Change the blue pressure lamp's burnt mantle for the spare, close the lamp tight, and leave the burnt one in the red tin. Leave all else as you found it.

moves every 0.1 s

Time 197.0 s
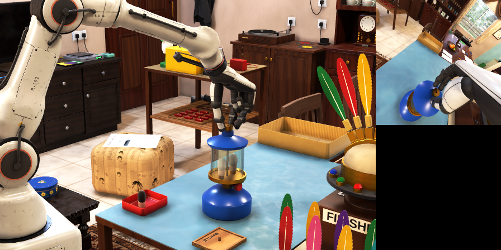C517 R528622649501600499569500572032t521540677i534593678m509593678r486557594l470555584e424532569

R500500499501476501500
R500499499501473501500
R499499500501470501500
R500499499501467501500
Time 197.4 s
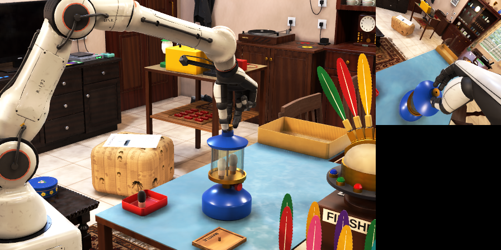C517 R528622649501600499535501594032t521540677i534593678m509593678r486557594l470555584e432536570

R500499499501464501500
R500500500501463502500
R499500499501463502500
R499500499500471502500
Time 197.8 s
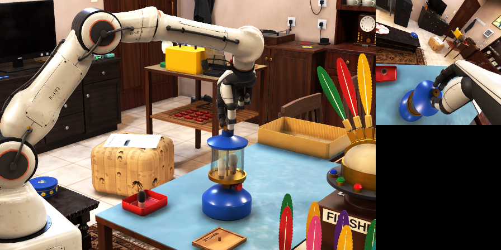C517 R528622649501600500486500599032t521540677i534593678m509593678r486557594l470555584e447546574

R499500499500482501500
R499500500500491501500
hold
hold
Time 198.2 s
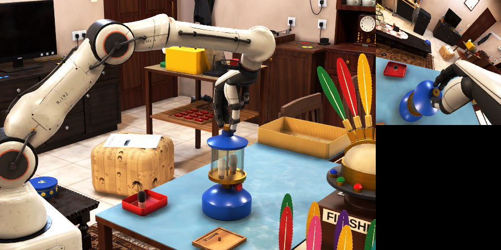C517 R528622649501600500463500593032t521540677i534593678m509593678r486557594l470555584e452551577

R499499499
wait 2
Rt500505500i500494500m500495500
hold
R499499499500501500500t500505500i499493500m500495500
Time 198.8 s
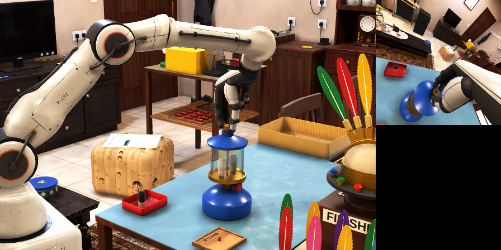C517 R528622649500600500463500593024t521544677i534588679m509589678r486557594l470555584e452552577

Rt500504500i499493500m500495500
R499499500500501500500t500499500i500498499m500495500
R499499500500502500500m500494500
R499499499500506500500t501507498i499494498m500498499r500500499
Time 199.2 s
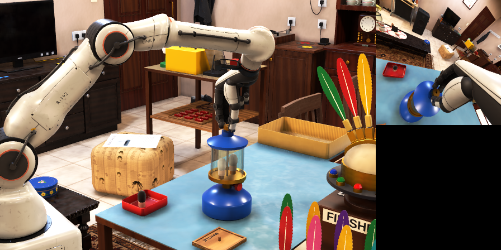C517 R528622650500600500465500594021t521543677i534586678m509584679r486557594l470555584e452551577

R499499498500512500500t502517496i498490498m500496497r500500496l500501497
R500499498500523500500t503523494i498488497m500493496l501501496
R500499499500533499500t503524493i498486496m499491496r500500496
R499499499500537499500m499491496r500500496l501501497
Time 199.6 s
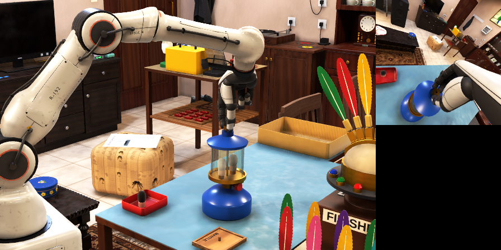C517 R528623649499600499497501600016t521546677i535584679m509584678r486557590l470556581e443543573

R499499499501537498500r500500496l501501497
R499498499501534498500r500501496l500501497
R499498499500530498500m500491496r500501496l500501497
R499499499499527499500
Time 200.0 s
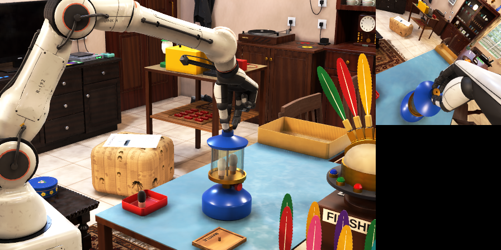C517 R528623649499600500547500588016t520546677i535583679m508583678r486558585l470558576e430535569

R499499499499526499500t504523493r499501496l500501497
R499499499499524498500
R499498499499523498500
R499498499499522499500r500502498l500501498
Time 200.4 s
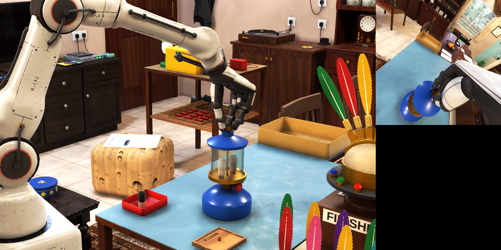C517 R528623649499600500574500567016t521546677i535583679m509584678r486558581l469559574e423532569

R499499499499522499500
R499499499499523499500
R499499499499524499500
R499499499499527499500
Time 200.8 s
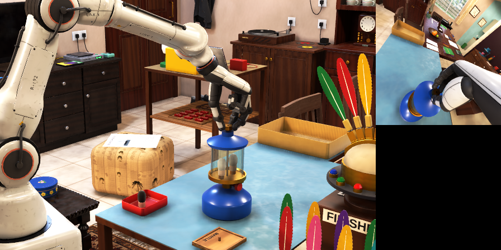C517 R528623649500600501594500533016t521546677i535583679m509584678r486560580l469560572e421531571

R499498499499529499500
R499498499499534500500
R499499499499541500500
R499498499498544500500
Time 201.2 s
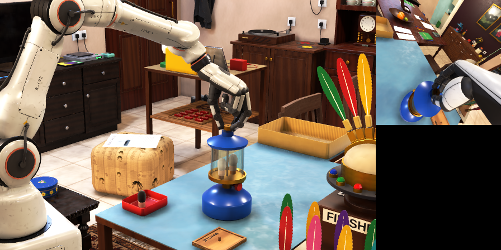C517 R528623649500600502598500481016t521547677i535583679m509584678r486560580l469560572e423535579

R499498499498543500500
R499499499498542500500
R499499499498538501500
R499499498499534501500
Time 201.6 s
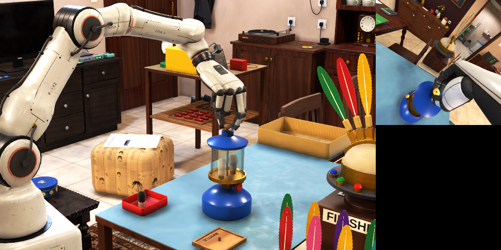C517 R528623649501600500568500427016t521547677i535583679m509584678r486560580l469560572e433546593

R499499498499526501500
R499499498499516501500
R499499498500508501500
hold
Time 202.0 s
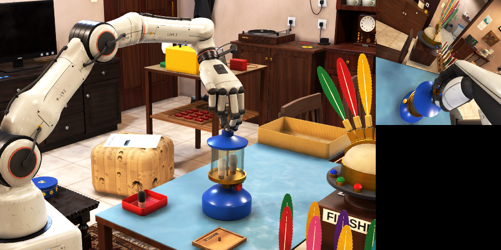C517 R528623649501600500545500411016t521547677i535584679m509584678r486560580l469560572e439555599

Rt504520493i496487495m500492496r499501499
Rt504522493
Rt503518494i497489496m500493497
Rt500507498i499495499m500497499r501500500
